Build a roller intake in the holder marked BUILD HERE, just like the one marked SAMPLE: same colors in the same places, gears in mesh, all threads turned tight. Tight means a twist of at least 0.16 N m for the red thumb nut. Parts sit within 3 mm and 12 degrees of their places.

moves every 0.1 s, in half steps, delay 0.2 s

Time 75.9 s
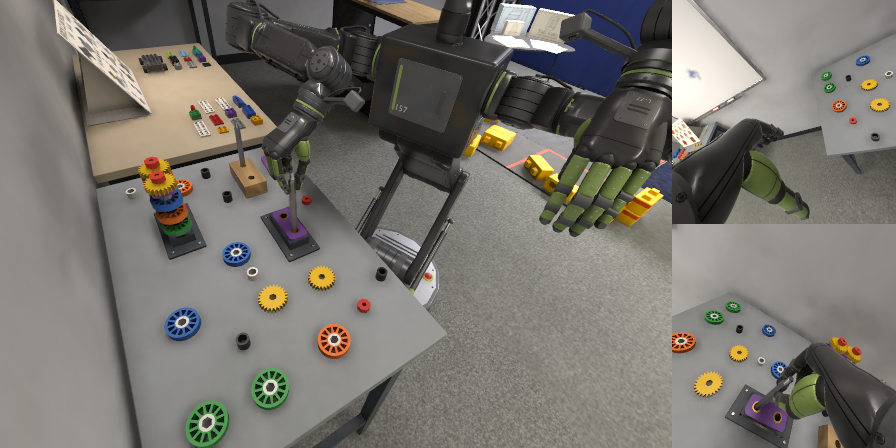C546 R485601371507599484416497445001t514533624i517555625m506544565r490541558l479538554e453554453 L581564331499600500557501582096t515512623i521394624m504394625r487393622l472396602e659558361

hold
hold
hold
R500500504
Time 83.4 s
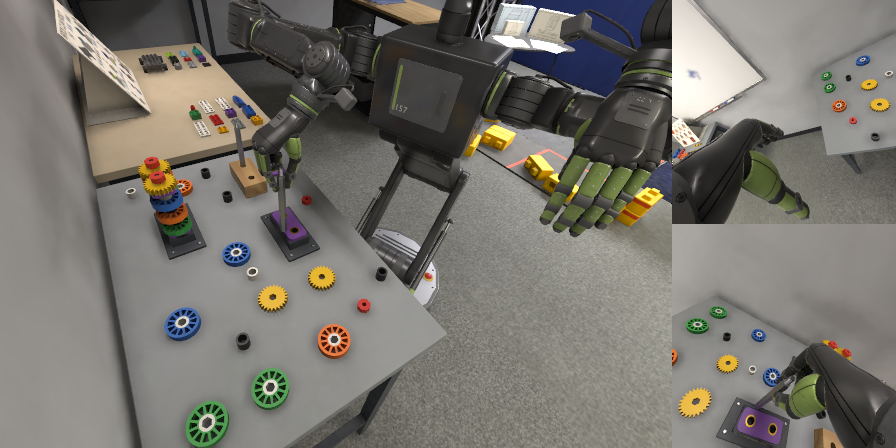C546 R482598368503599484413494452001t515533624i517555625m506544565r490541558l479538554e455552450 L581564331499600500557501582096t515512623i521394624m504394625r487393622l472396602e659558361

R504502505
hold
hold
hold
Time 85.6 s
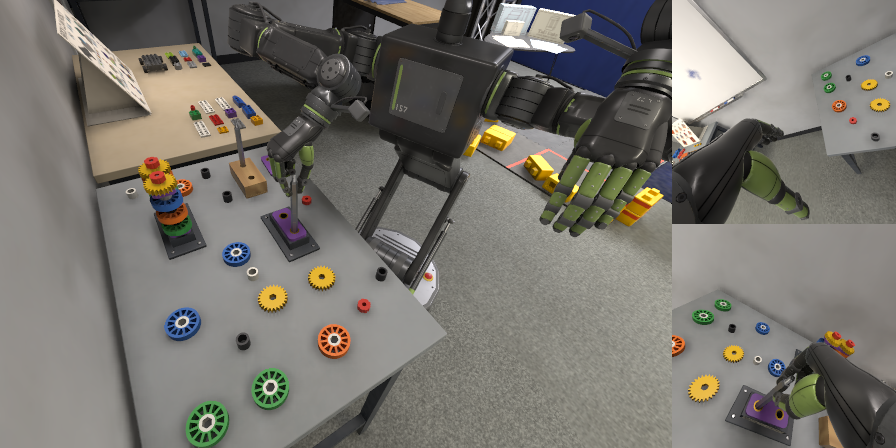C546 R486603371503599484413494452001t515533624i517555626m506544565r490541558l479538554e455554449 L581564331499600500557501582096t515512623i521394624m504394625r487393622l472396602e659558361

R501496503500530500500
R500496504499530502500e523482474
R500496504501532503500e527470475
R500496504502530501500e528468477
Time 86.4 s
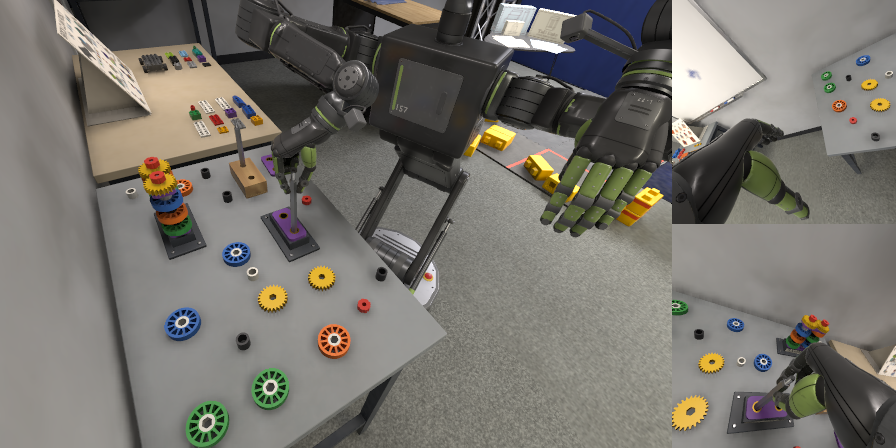C546 R486602371496599485401493486001t515533624i517555626m506544565r490541558l479538554e463548440 L581564330499600500557501582096t515512623i521394624m504394625r487393622l472396602e659558361

hold
R499498502e503494499
R500500500e504486500
R499502502e506484501
R499506502500496500500e503490502
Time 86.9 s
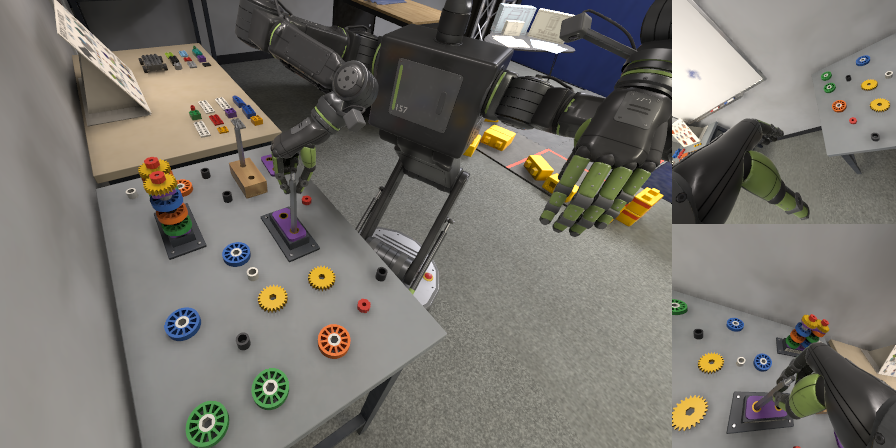C546 R486602371496599485401494485001t515533624i517555626m506544565r490541558l479538554e463547440 L581564331499600500557501582096t515512623i521394624m504394625r487393622l472396602e659558361

R501506503500486500500e494498510
R500506504500476500500
R498508503500470500500
R499498502500508500500
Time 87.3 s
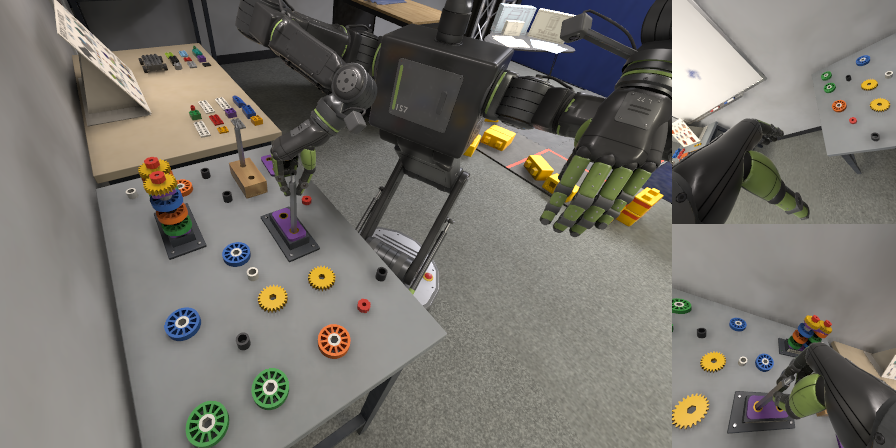C546 R486603371496599484402493481001t515533624i517555625m506544565r490541558l479538554e463545442 L581564331499600500557501582096t515512623i521394624m504394625r487393622l472396602e659558361

hold
hold
hold
hold
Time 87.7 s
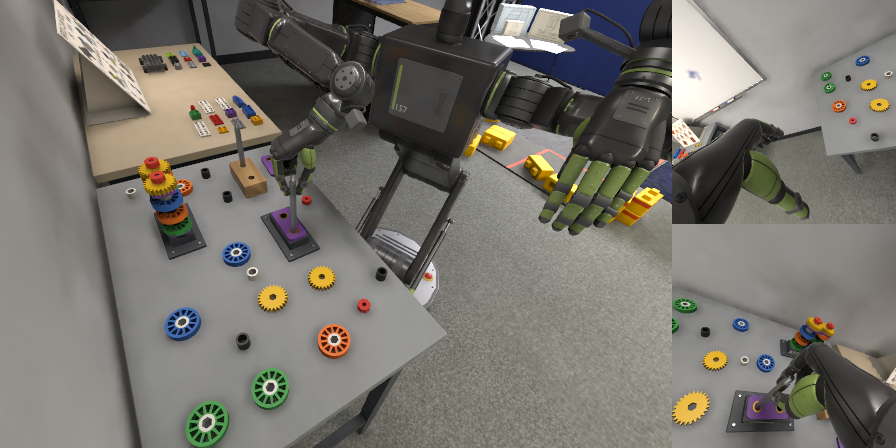C546 R486603371497599484402493479001t516533624i517555626m506544565r490541558l479538554e463545442 L581564331499600500557501582096t515512623i521394624m504394625r487393622l472396602e659558361

hold
R499496502
R501494503500498500500
R501494503500486500500
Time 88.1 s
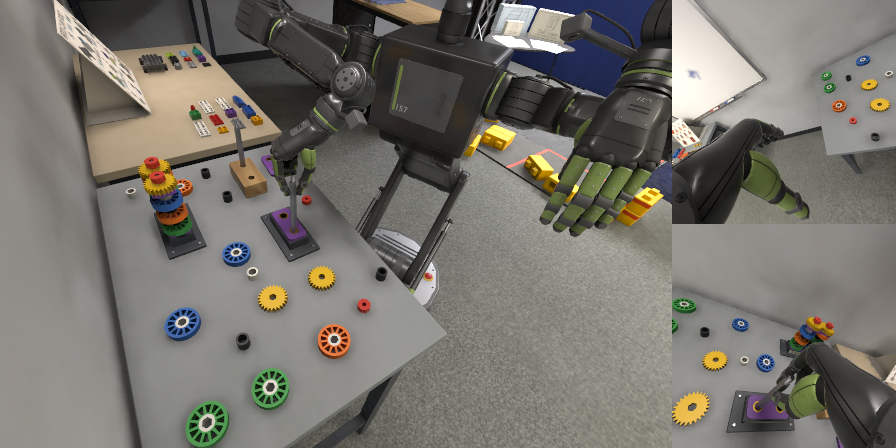C546 R486603371496599484402493479001t516533624i517555626m506544565r490541558l479538554e463545442 L581564331499600500557501582096t515512623i521394624m504394625r487393622l472396602e659558361

R500494504500474500500
R500496504498468499500
R498496503498466499500
R498496503500466500500
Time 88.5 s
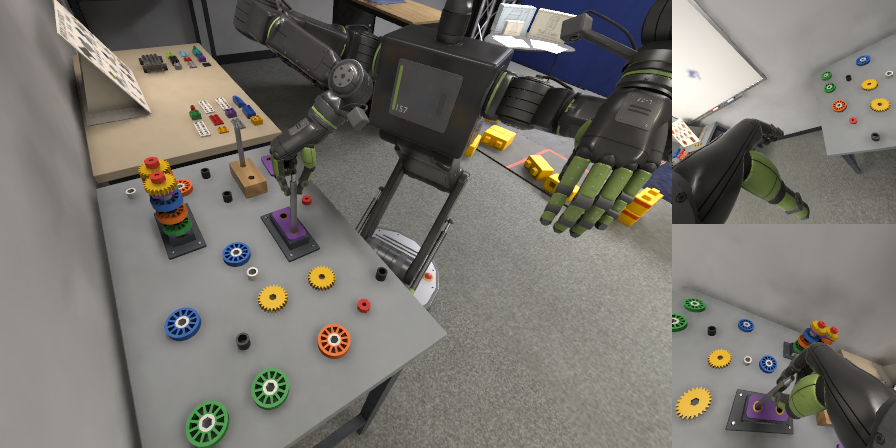C546 R486602371498599485405493470001t516533624i517555626m506544565r490541558l479538554e461545445 L581564330499600500557501582096t515512623i521394624m504394625r487393622l472396602e659558361

R499496502500466500500
R501498503498466499500
R501498503498466499500
R498496503500468500500
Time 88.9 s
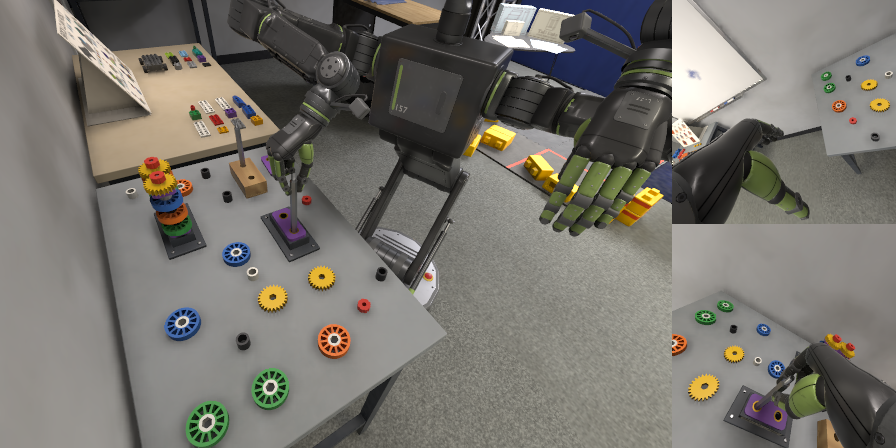C546 R486602371503599484416494446001t516533624i517555626m506544565r490541558l479538554e456546451 L581564331499600500557501582096t515512623i521394624m504394625r487393622l472396602e659558361

R500496504500470500500
R501498503498480499500
hold
hold
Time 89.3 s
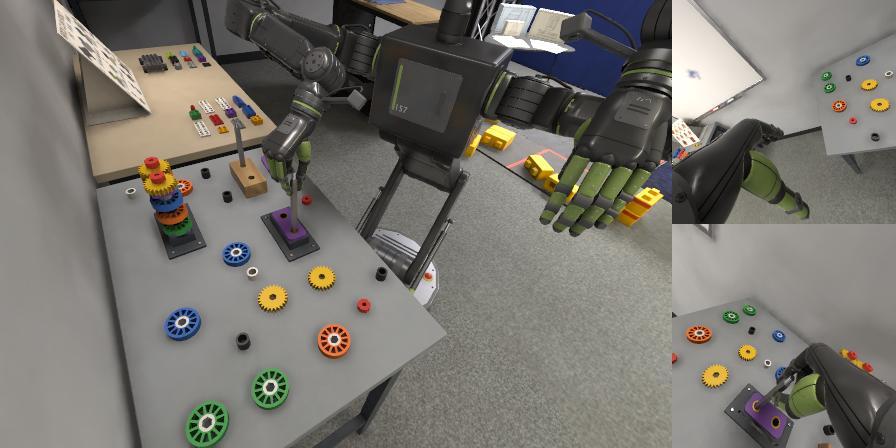C546 R486602371507599485432494427001t516533624i517555626m506544565r490541558l479538554e453549458 L581564331499600500557501582096t515512623i521394624m504394625r487393622l472396602e659558361

hold
hold
R499498502501502498500
R499502502
R501506503502500501500
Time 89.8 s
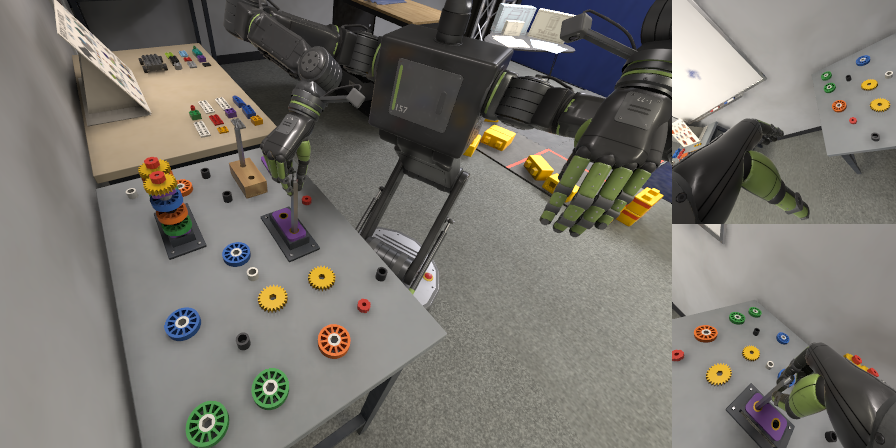C546 R486602371507599485434494425001t516533624i517555626m506544565r490541558l479538554e452549459 L581564330499600500557501582096t515512623i521394624m504394625r487393622l472396602e659558361

R500506504502506501500
R500504504500520500500
R501506503500528500500
R499498502500500500500
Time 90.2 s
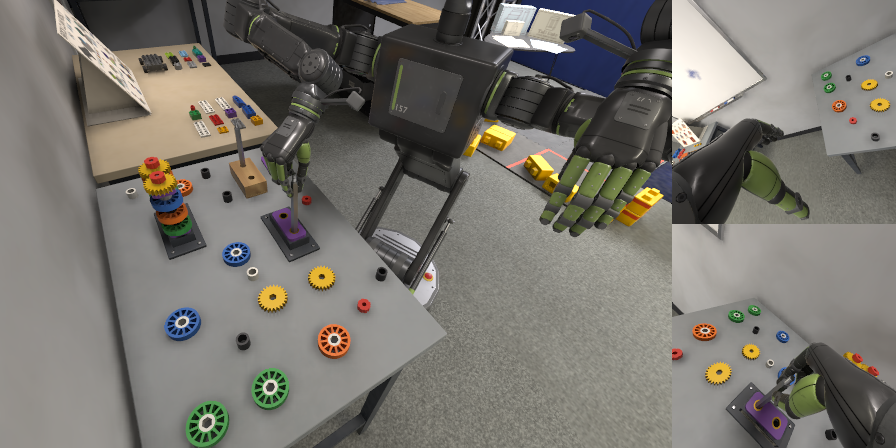C546 R486603371507599486432495427001t516533624i517555625m506544565r490541558l479538554e452549458 L581564331499600500557501582096t515512623i521394624m504394625r487393622l472396602e659558361

hold
hold
hold
hold
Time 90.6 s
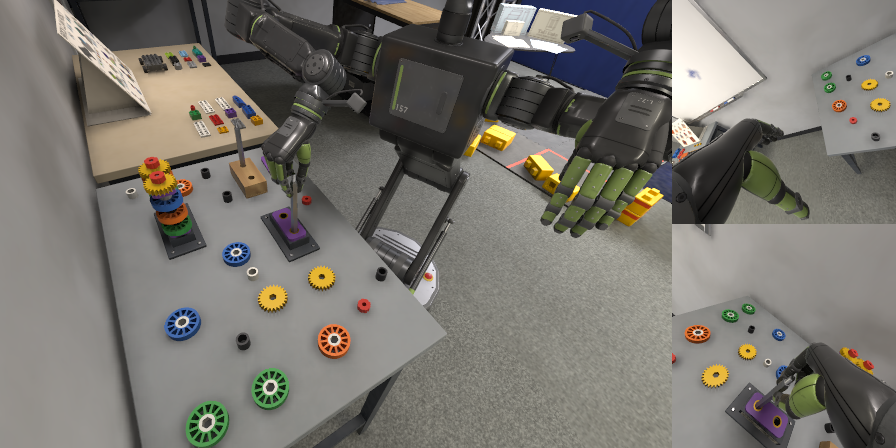C546 R486603371507599486429495430001t515533624i517555626m506544565r490541558l479538554e453549457 L581564330499600500557501582096t515512623i521394624m504394625r487393622l472396602e659558361

hold
R501498503
R501496503
R498494503500502500500
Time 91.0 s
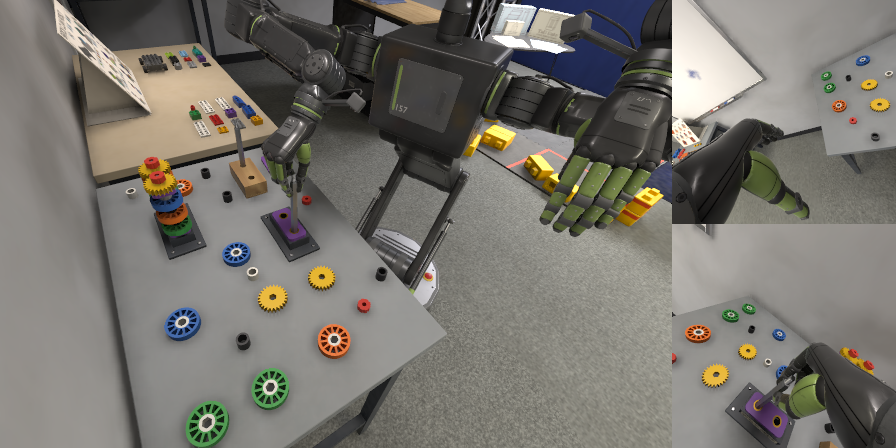C546 R486603371507599486429495430001t515533624i517555626m506544565r490541558l479538554e453549457 L581564331499600500557501582096t515512623i521394624m504394625r487393622l472396602e659558361

R498492503500516500500
R501494503497530501500
R502496501497534501500
R501498503499534502500
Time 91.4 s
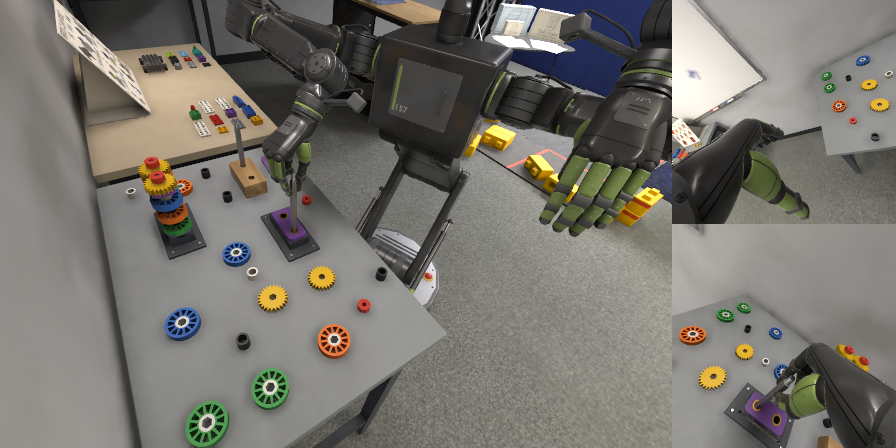C546 R486602371505599485423495436001t515533624i517555626m506544565r490541558l479538554e454548456 L581564331499600500557501582096t515512623i521394624m504394625r487393622l472396602e659558361

R501498503500522500500
hold
R498498503
hold
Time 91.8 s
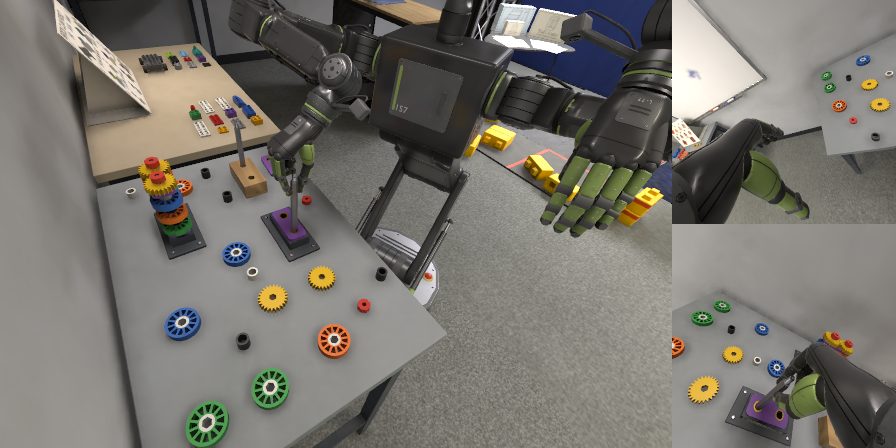C546 R486602371502599483412494453001t515533624i517555626m506544565r490541558l479538554e457547450 L581564330499600500557501582096t515512623i521394624m504394625r487393622l472396602e659558361

hold
R498498503502500501500
R498500503
R499504502
R499508502
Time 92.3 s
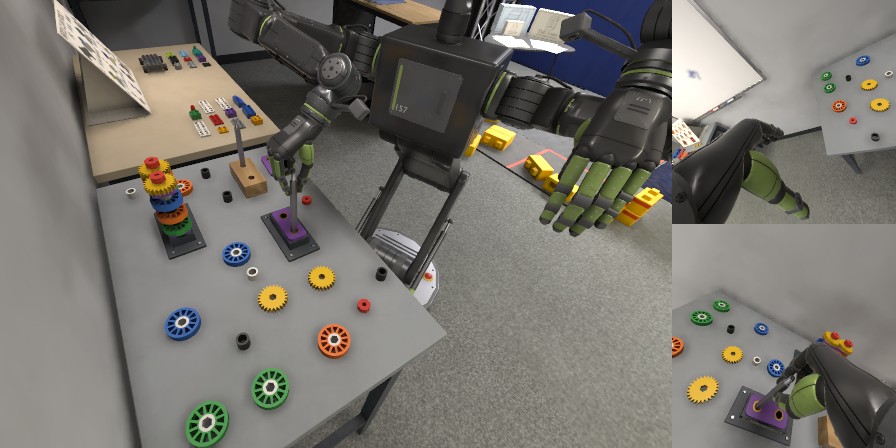C546 R486602371502599484412494452001t515533624i517555626m506544565r490541558l479538554e457547450 L581564331499600500557501582096t515512623i521394624m504394625r487393622l472396602e659558361

R498508503
R499498502
R501498503
hold
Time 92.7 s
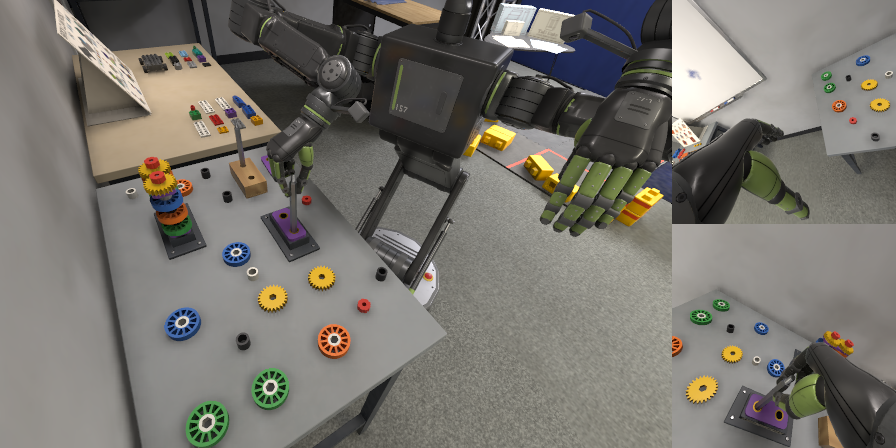C546 R485603371501599484412494452001t515533624i517555625m506544565r490541558l479538554e457547449 L581564331499600500557501582096t515512623i521394624m504394625r487393622l472396602e659558361

hold
R498498503
R498498503
hold
R498486503
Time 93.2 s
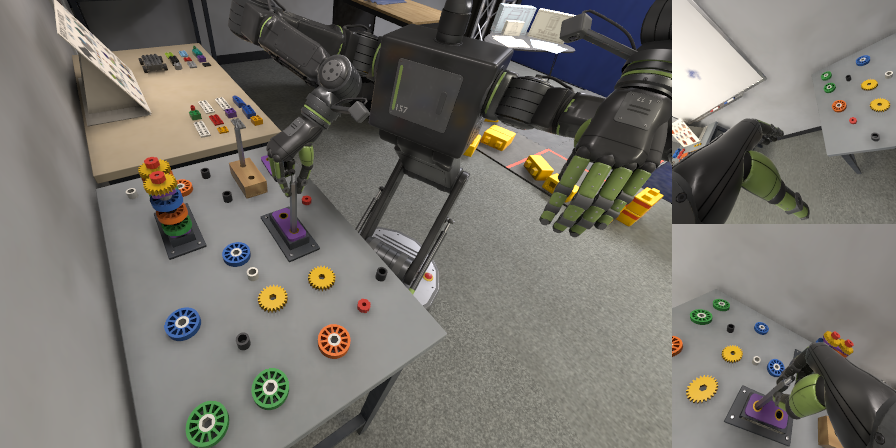C546 R486603371502599484412494452001t515533624i517555626m506544565r490541558l479538554e457547449 L581564331499600500557501582096t515512623i521394624m504394625r487393622l472396602e659558361

R498464503
R485460493
R469476481
R456492473
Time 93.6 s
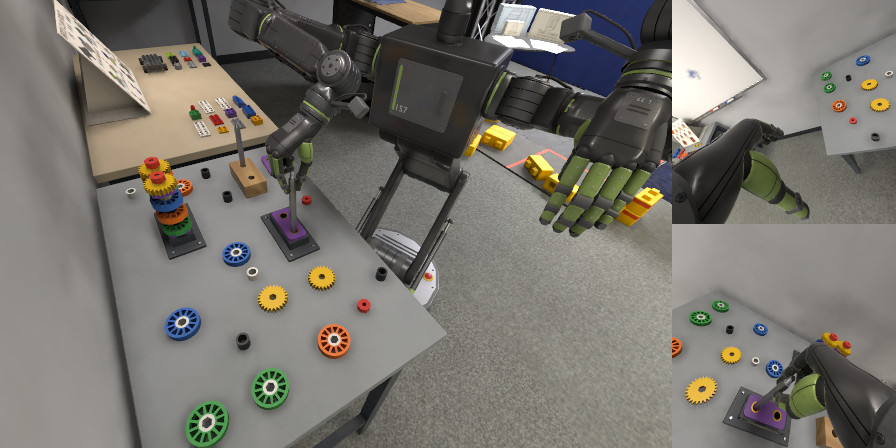C546 R485600371502599484412494452001t515533624i517555626m506544565r490541558l479538554e457546450 L581564330499600500557501582096t515512623i521394624m504394625r487393622l472396602e659558361

R450502471
R458502477
R475500487
R490498496
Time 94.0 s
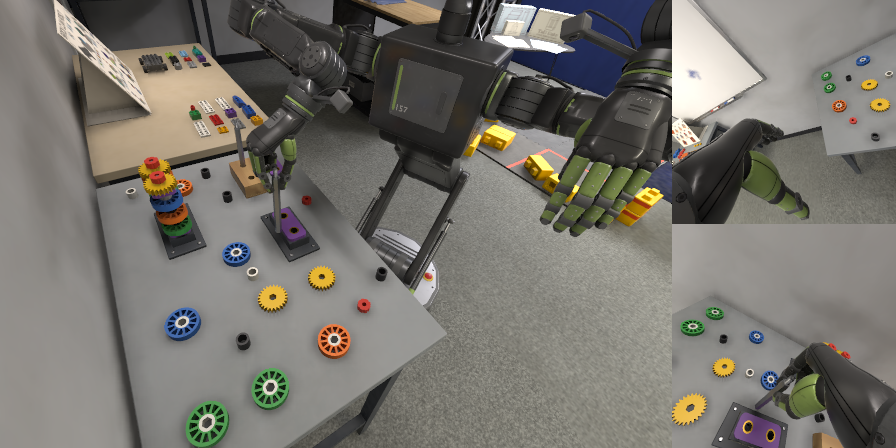C546 R477597365502599485412494452001t515533624i517555626m506544565r490541558l479538554e457546450 L581564330499600500557501582096t515512623i521394624m504394625r487393622l472396602e659558361

R497498501
hold
hold
R502498504
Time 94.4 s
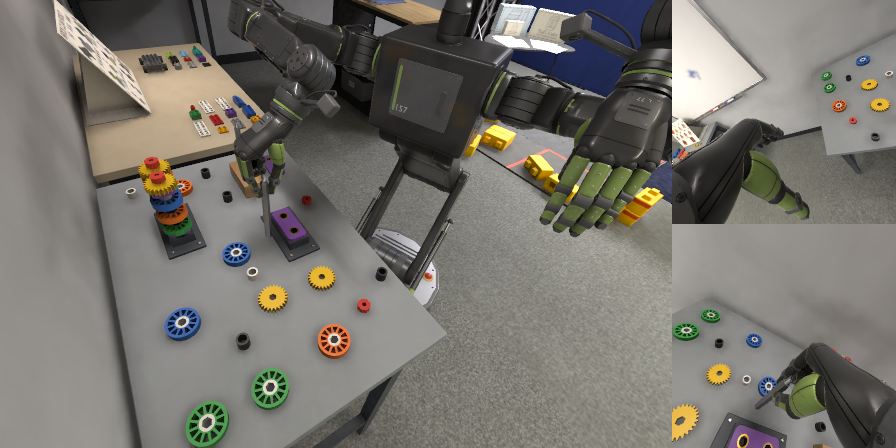C546 R473597363502599484412494452001t515533624i517555626m506544565r490541558l479538554e457547450 L581564331499600500557501582096t515512623i521394624m504394625r487393622l472396602e659558361

R513498513498500499500
R528498524
R541498532497502501500
R548502537
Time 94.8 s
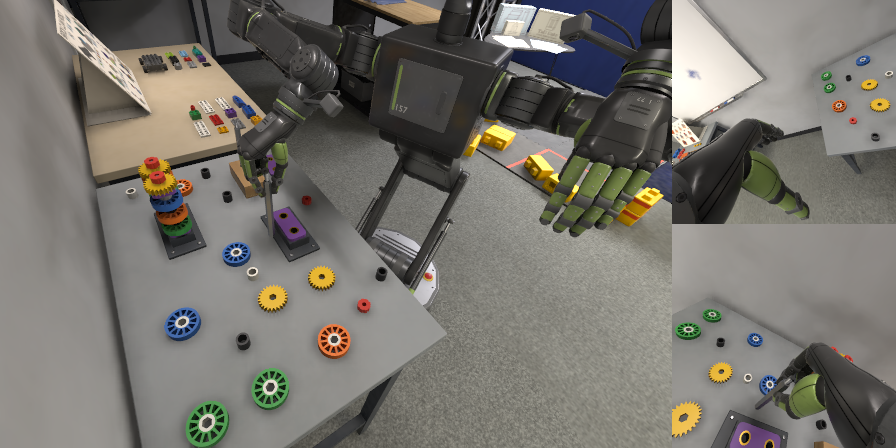C546 R475598364502599484412494452001t515533624i517555626m506544565r490541558l479538554e456547451 L581564330499600500557501582096t515512623i521394624m504394625r487393622l472396602e659558361

R541508530
R527510521
R513506513
hold
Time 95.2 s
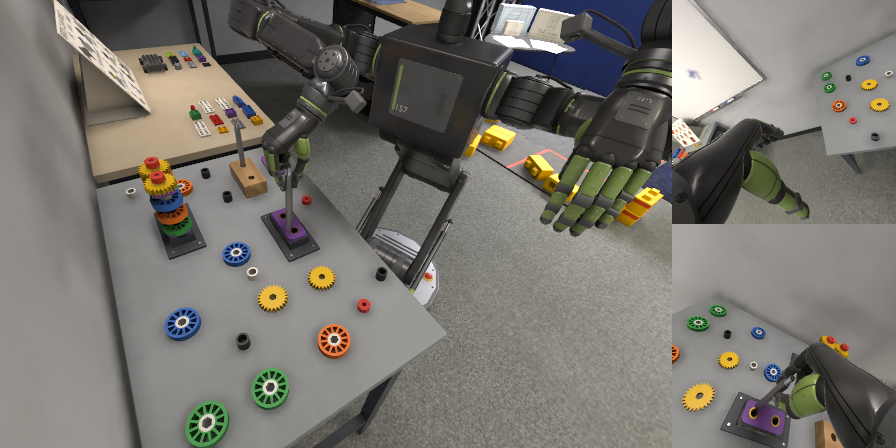C546 R484599370501598483412493453001t515533624i517555626m506544565r490541558l479538554e457546451 L581564331499600500557501582096t515512623i521394624m504394625r487393622l472396602e659558361

hold
hold
R499500502498502499500
R500504500499504497500
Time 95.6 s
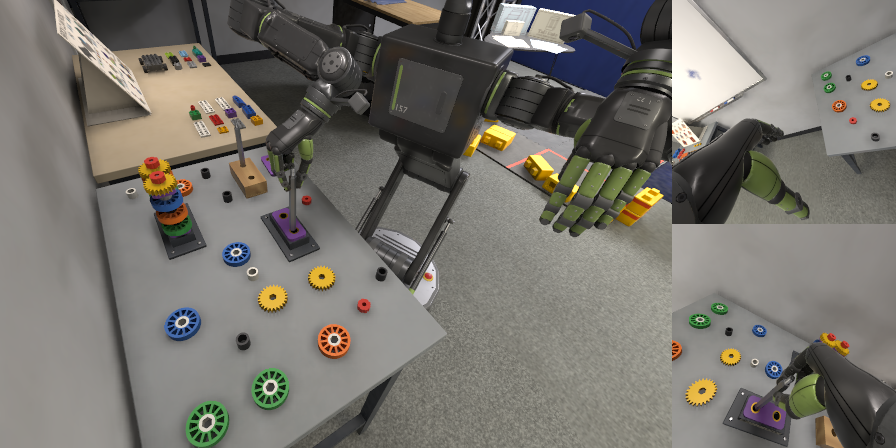C546 R485600371501599483412493453001t515533624i517555626m506544565r490541558l479538554e457546450 L581564331499600500557501582096t515512623i521394624m504394625r487393622l472396602e659558361

R501508503
R501510503
R499510502
R499510502
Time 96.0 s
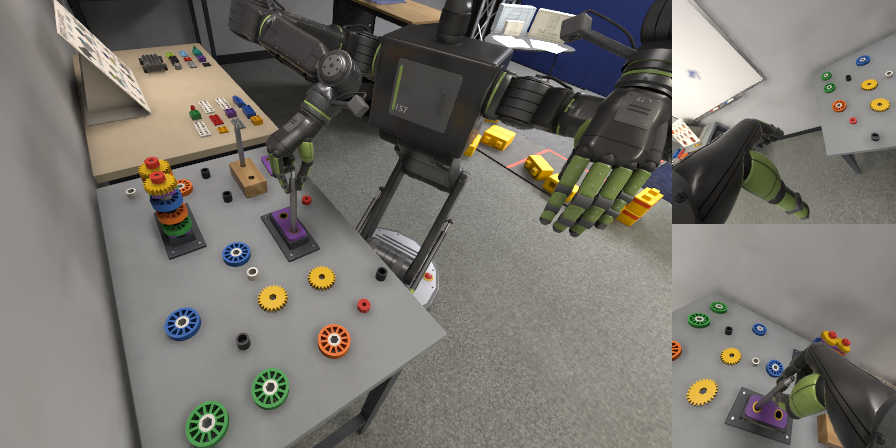C546 R486601371502598483411494455001t515533624i517555626m506544565r490541558l479538554e457547450 L581564330499600500557501582096t515512623i521394624m504394625r487393622l472396602e659558361

R500508504
R500510504
R499498502
hold
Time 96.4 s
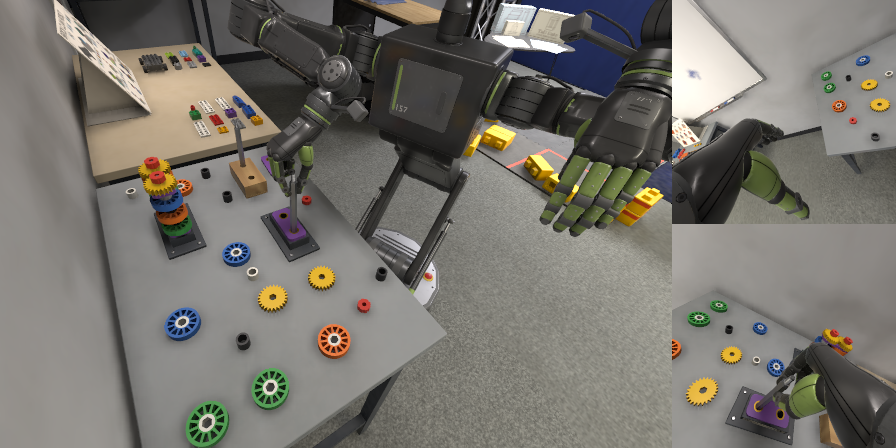C546 R486603371502598482411494455001t515533624i517555625m506544565r490541558l479538554e457548449 L581564331499600500557501582096t515512623i521394624m504394625r487393622l472396602e659558361

hold
R500498504
hold
hold
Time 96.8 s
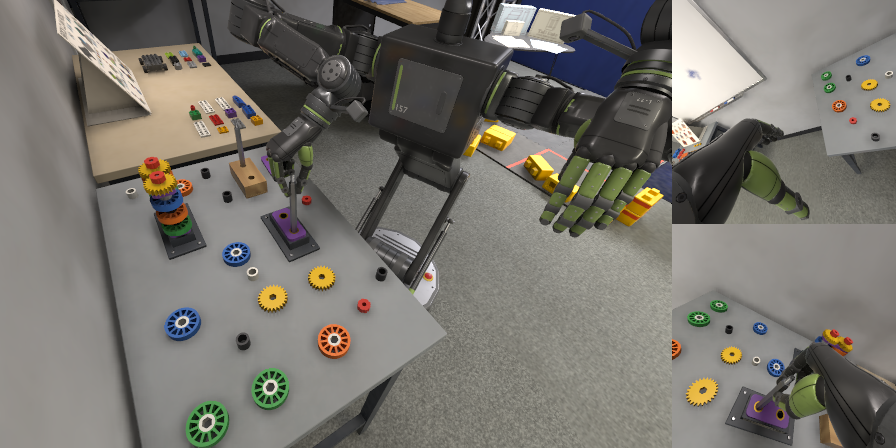C546 R485603371502598483411494455001t515533624i517555626m506544565r490541558l479538554e457548449 L581564330499600500557501582096t515512623i521394624m504394625r487393622l472396602e659558361

hold
R499496502
R499494502
R499492502499500502500
R498494503501500503500
hold
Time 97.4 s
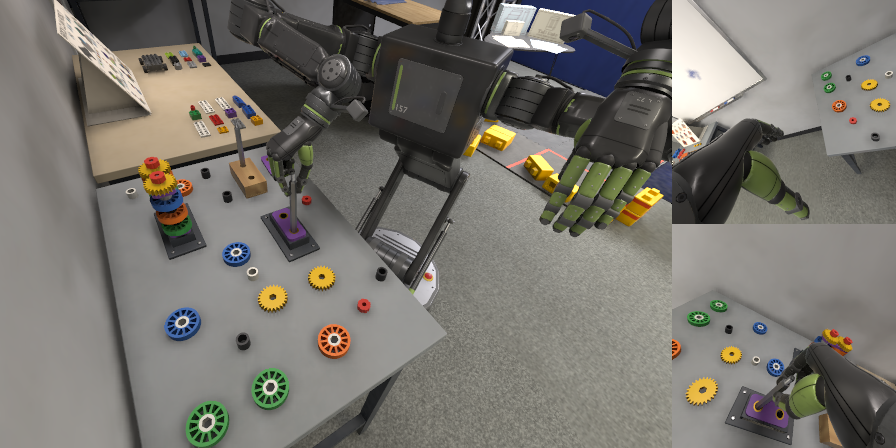C546 R485603371502598483411494455001t515533624i517555626m506544565r490541558l479538554e457548449 L581564330499600500557501582096t515512623i521394624m504394625r487393622l472396602e659558361

R499498502
hold
hold
hold
hold
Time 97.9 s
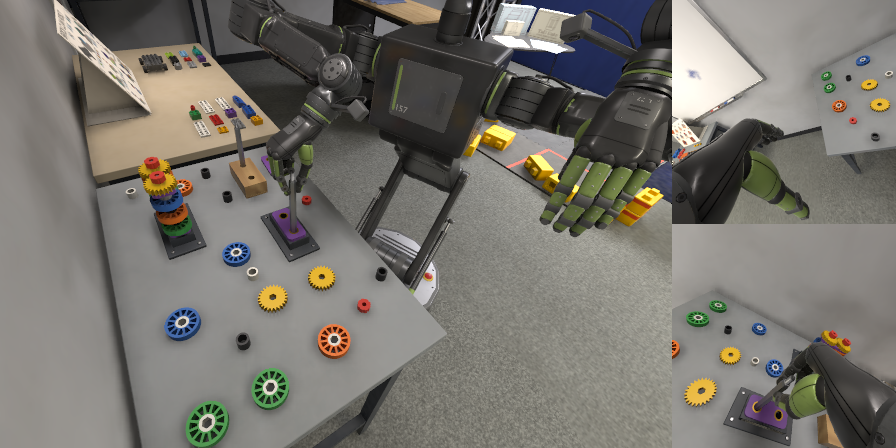C546 R485602371501599483411493455001t515533624i517555626m506544565r490541558l479538554e457547449 L581564331499600500557501582096t515512623i521394624m504394625r487393622l472396602e659558361

R498498503
R498498503498498499500
R498504503
R501508503
R501510503
R502512504
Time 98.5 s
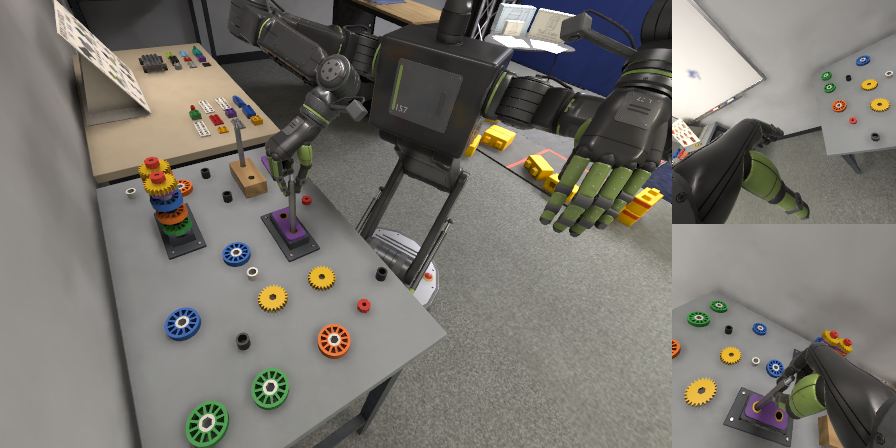C546 R485603371502598483411493454001t515533624i517555626m506544565r490541558l479538554e457548450 L581564331499600500557501582096t515512623i521394624m504394625r487393622l472396602e659558361

R499498502
hold
R499498502
hold
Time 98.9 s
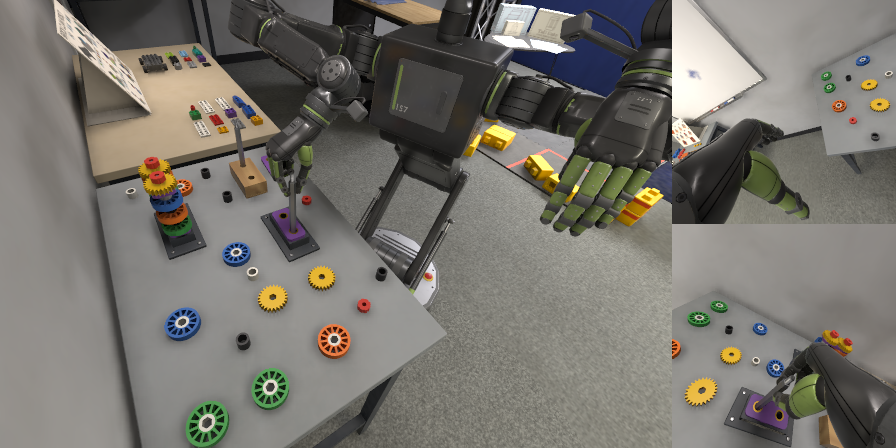C546 R485603371502598483411493454001t515533624i517555626m506544565r490541558l479538554e457548450 L581564331499600500557501582096t515512623i521394624m504394625r487393622l472396602e659558361

hold
hold
R498496503
R499494502
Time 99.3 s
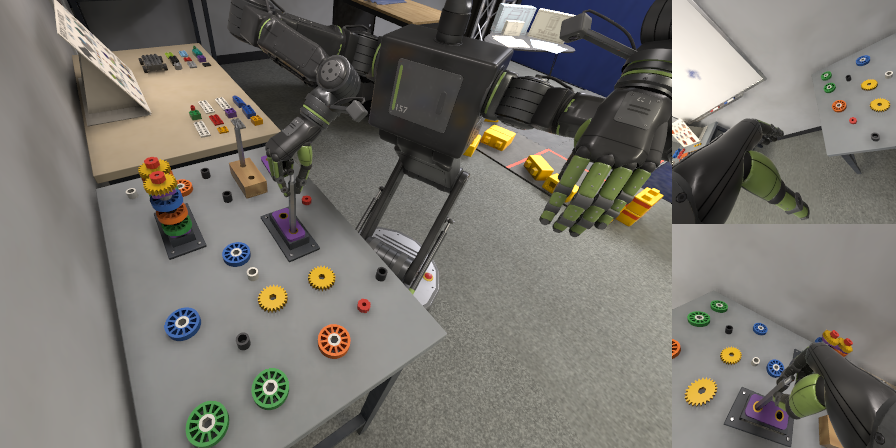C546 R485603371502598483411493454001t515533624i517555626m506544565r490541558l479538554e457548450 L581564331499600500557501582096t515512623i521394624m504394625r487393622l472396602e659558361

R502492504
R505494503
hold
hold
hold
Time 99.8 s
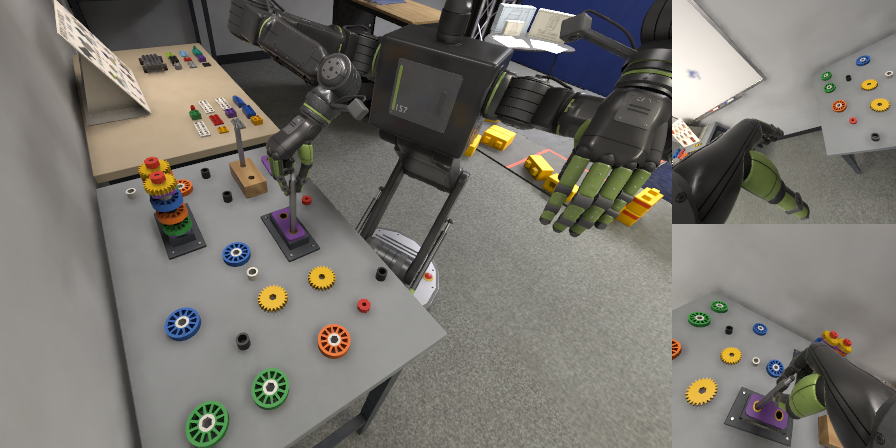C546 R485602371502598483411494454001t515533624i517555626m506544565r490541558l479538554e457548450 L581564331499600500557501582096t515512623i521394624m504394625r487393622l472396602e659558361

R500498504502502501500
hold
R501500503
R499506502
R498510503
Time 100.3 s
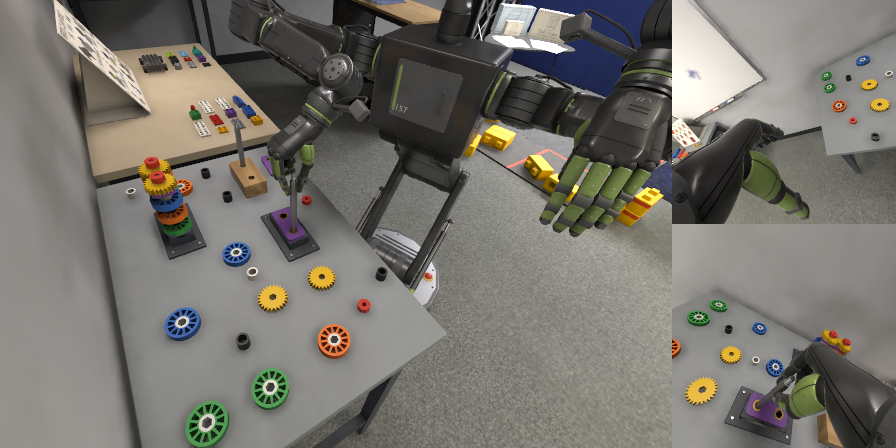C546 R486602371501599484411493455001t515533624i517555626m506544565r490541558l479538554e457547449 L581564331499600500557501582096t515512623i521394624m504394625r487393622l472396602e659558361

R500510504
R499498502500500500500
hold
hold
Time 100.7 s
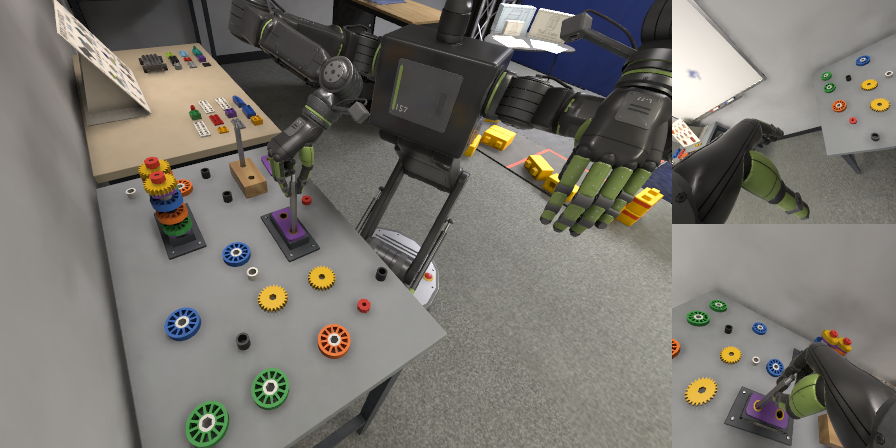C546 R486603371501599483411493455001t515533624i517555625m506544565r490541558l479538554e457548449 L581564331499600500557501582096t515512623i521394624m504394625r487393622l472396602e659558361

hold
R501498506
hold
hold
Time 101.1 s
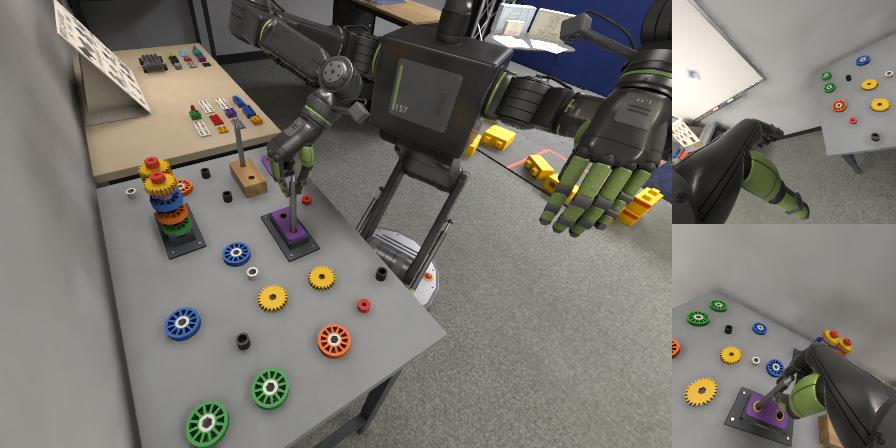C546 R486603370501599483411493455001t515533624i517555626m506544565r490541558l479538554e457548449 L581564330499600500557501582096t515512623i521394624m504394625r487393622l472396602e659558361

R499496502
R499494502
R500492504
R502494508498500499500
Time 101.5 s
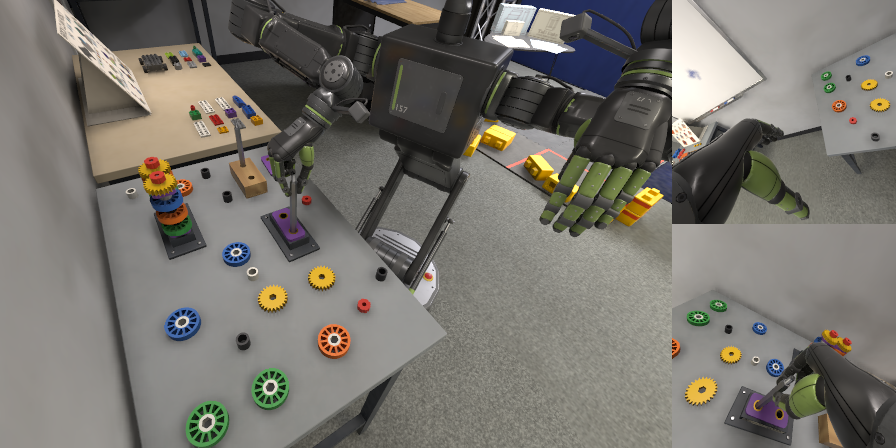C546 R486603371501599483411493455001t515533624i517555626m506544565r490541558l479538554e457548449 L581564331499600500557501582096t515512623i521394624m504394625r487393622l472396602e659558361

hold
hold
hold
R499498502
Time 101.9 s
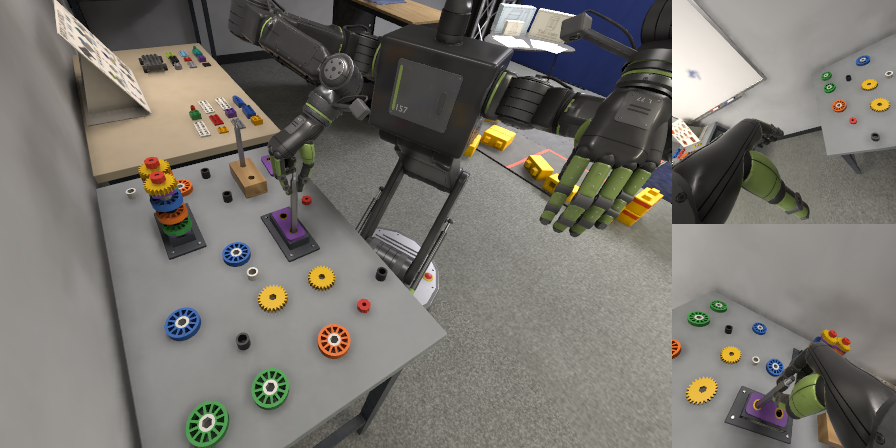C546 R486602371501598483411493455001t515533624i517555626m506544565r490541558l479538554e457548449 L581564331499600500557501582096t515512623i521394624m504394625r487393622l472396602e659558361

R499498502500498500500
R499500502
R498506503
R498508503
R499510502
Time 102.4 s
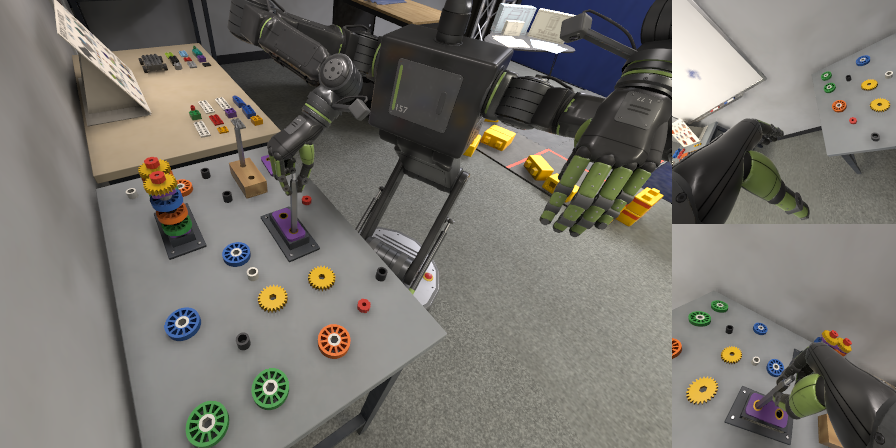C546 R486602371501599483411493454001t515533624i517555626m506544565r490541558l479538554e457548449 L581564331499600500557501582096t515512623i521394624m504394625r487393622l472396602e659558361

R499514502
R499498502
hold
hold
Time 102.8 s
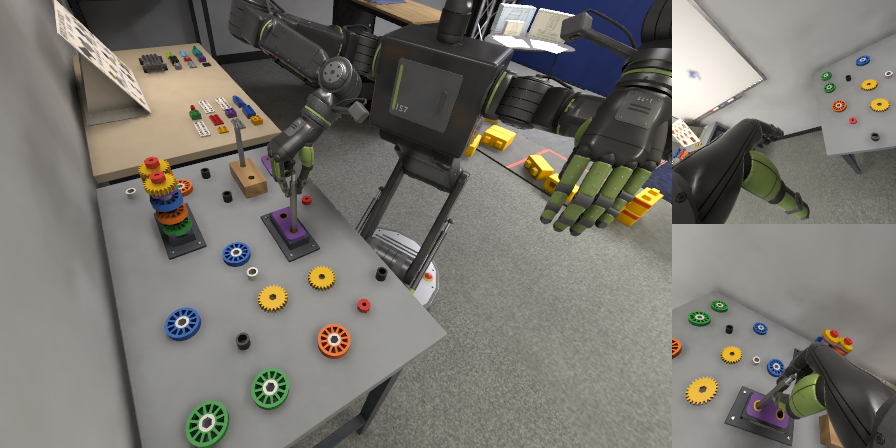C546 R486604371501598483411493454001t515533624i517555626m506544565r490541558l479538554e457549449 L582564331499600500557501582096t515512623i521394624m504394625r487393622l472396602e659558361

hold
R501496506
hold
R499496502
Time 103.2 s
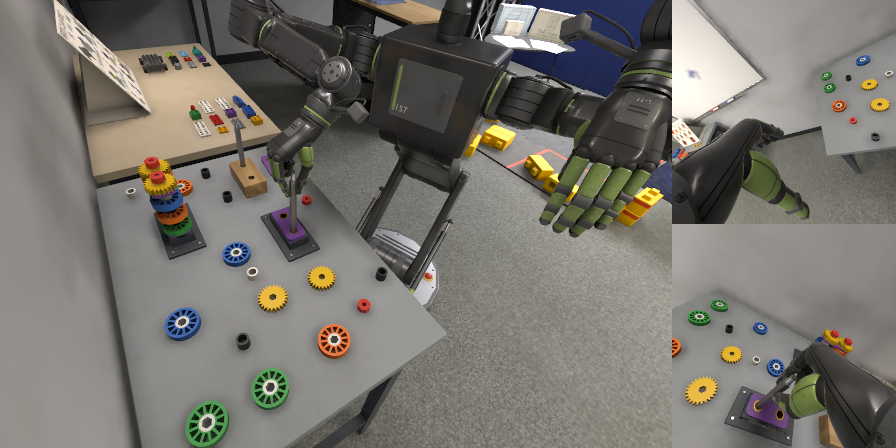C546 R486603371502599483411493454000t515534624i517554625m506544565r490541558l479538554e457548449 L581564330499600500557501582096t515512623i521394624m504394625r487393622l472396602e659558361

R497494501
R499492502
R500492504
hold
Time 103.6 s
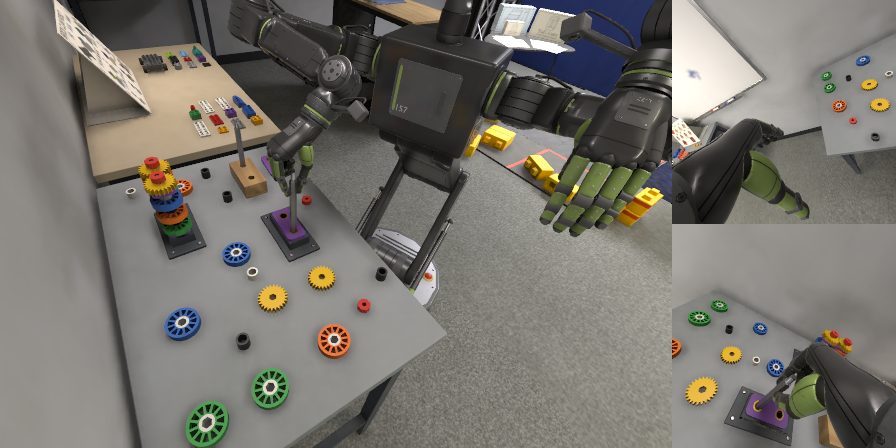C546 R485603371502599483411493454001t515533624i517555625m506544565r490541558l479538554e457548449 L581564331499600500557501582096t515512623i521394624m504394625r487393622l472396602e659558361

R498498503
R498498503
hold
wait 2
R501500503
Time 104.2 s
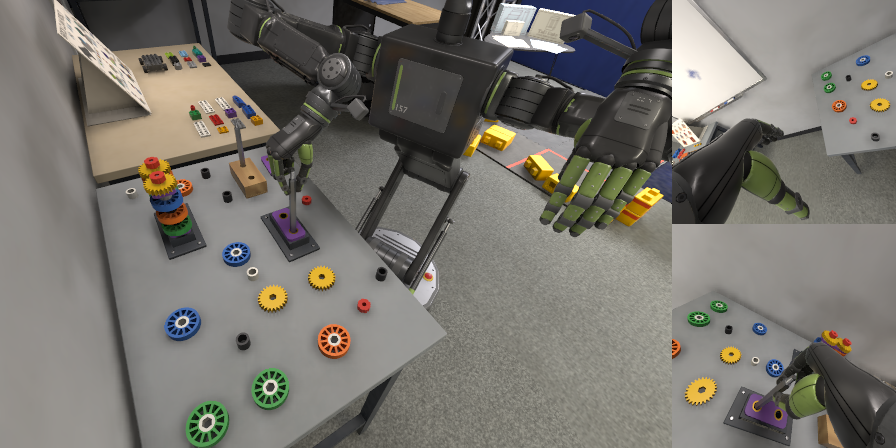C546 R485602371502599483411493454001t515533624i517555625m506544565r490541558l479538554e457548450 L581564331499600500557501582096t515512623i521394624m504394625r487393622l472396602e659558361

R501502503
R501506503
R499510502501502498500
R499510502
R501510503500500500500
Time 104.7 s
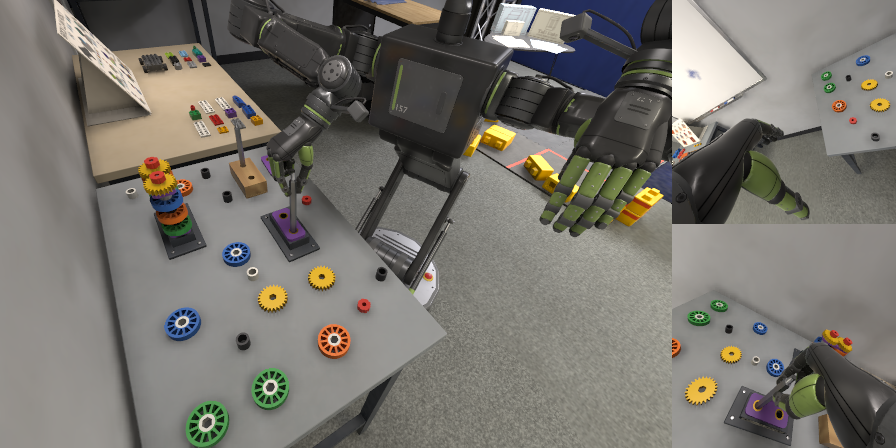C546 R485603371502599483411493454001t515533624i517555625m506544565r490541558l479538554e457548450 L581564331499600500557501582096t515512623i521394624m504394625r487393622l472396602e659558361

R499498502
R498496503
hold
hold
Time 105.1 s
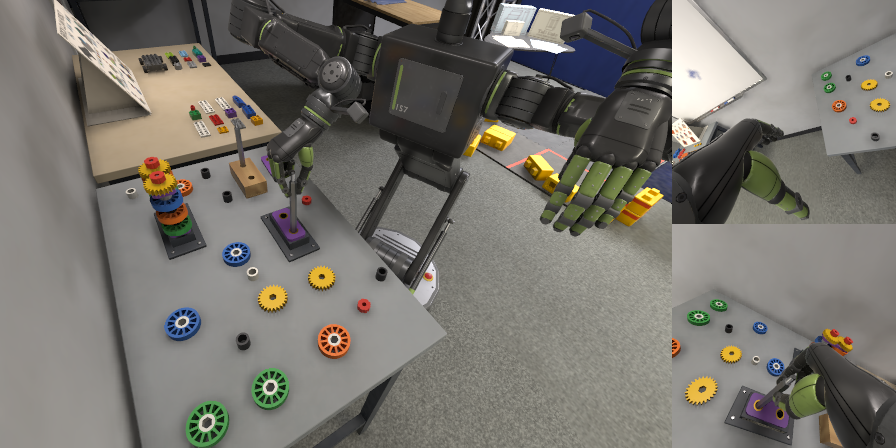C546 R485603371502599483411494455001t515533624i517555626m506544565r490541558l479538554e457549449 L581564331499600500557501582096t515512623i521394624m504394625r487393622l472396602e659558361

hold
hold
R501496503
R501494503
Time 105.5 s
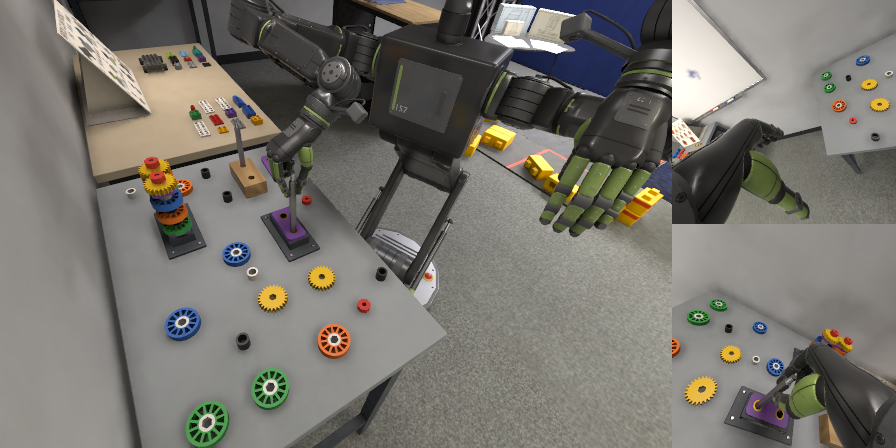C546 R485604371502599483411494455001t515533624i517555626m506544565r490541558l479538554e457549449 L581564331499600500557501582096t515512623i521394624m504394625r487393622l472396602e659558361

hold
R500494504
hold
hold
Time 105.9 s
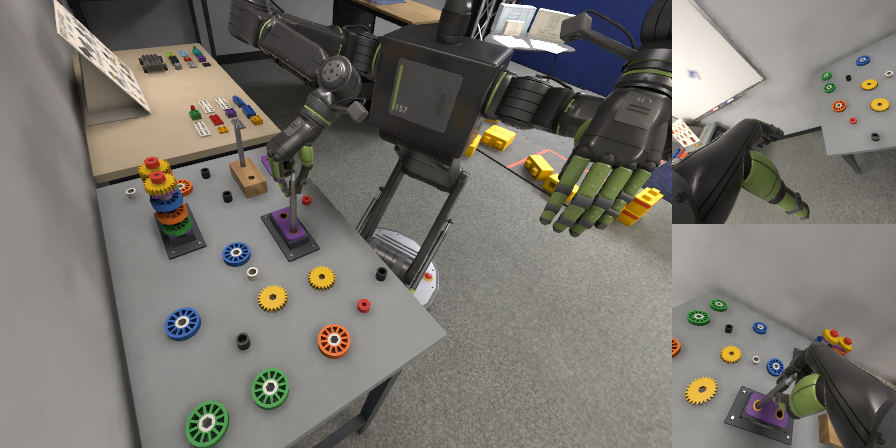C546 R485603371502599483411494455001t515533624i517555626m506544565r490541558l479538554e457548449 L581564331499600500557501582096t515512623i521394624m504394625r487393622l472396602e659558361

hold
R499498502
R497498501499498502500
R497502501
R498506503
R501508503
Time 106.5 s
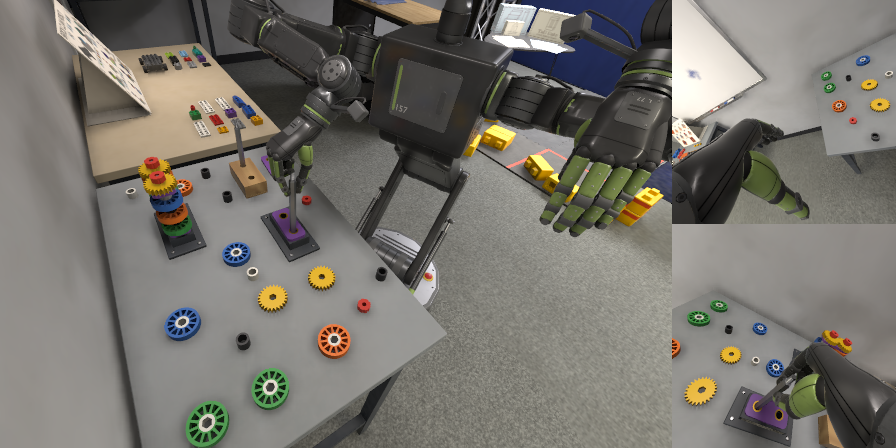C546 R485603371501599483412493454001t515533624i517555626m506544565r490541558l479538554e457548449 L581564331499600500557501582096t515512623i521394624m504394625r487393622l472396602e659558361

R501510503
R499498502
hold
hold
